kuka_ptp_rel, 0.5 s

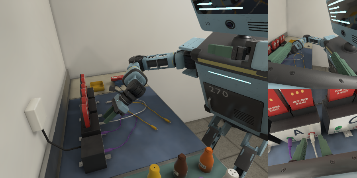R joints 101 58 -84 118 -152 78 83, 592 -321 59, 73 -24 -64, -30 -95 1, 32. L joints 93 23 -11 103 -54 84 -22, 407 109 437, -30 -95 -7, -95 30 -4, 110. Torso joints 394. Base. Camera 821 298 527, -49 -75 -44, -83 56 -5

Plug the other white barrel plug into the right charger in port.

R: PTP_REL {A1 -1.00, A2 19.56, A3 -0.17, A4 11.94, A5 1.62, A6 -9.47, A7 -3.80}
L: PTP_REL {A1 0.07, A2 0.01, A3 0.03, A4 -0.07, A5 0.03, A6 0.03, A7 0.00}
